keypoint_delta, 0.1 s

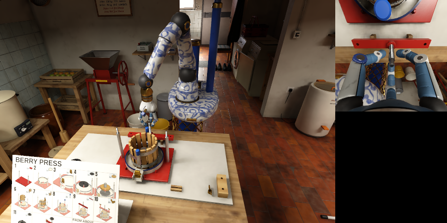R -122 600 872, 0 100 0, -77 0 63, 28, tips 0 -22 147, 19 11 147, -19 11 146. Base. Camera 1545, -2 52 86, 100 3 0

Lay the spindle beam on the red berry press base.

R500500500497499503504499498t500502500i498498500m502499500 B500500500
